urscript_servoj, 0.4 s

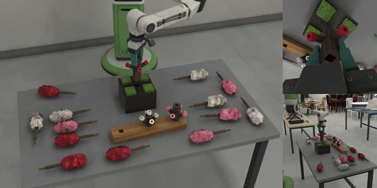R joints -72 77 98 124 -74 -91 67, 652 51 957, 0 0 -100, -87 50 0, 42. Torso joints 478. Base. Camera 2179 43 2005, -77 2 -63, 1 100 1
servoj([-1.2536, 1.3416, 1.7187, 2.1647, -1.2982, -1.5828, 1.1618])
rq_move(142)
set_torso([0.478])
set_base([0.000, 0.000, 0.0000])

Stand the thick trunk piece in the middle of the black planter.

servoj([-1.2520, 1.3229, 1.7702, 2.1442, -1.2524, -1.5494, 1.1636])
rq_move(164)
set_torso([0.477])
set_base([0.000, 0.000, -0.0001])
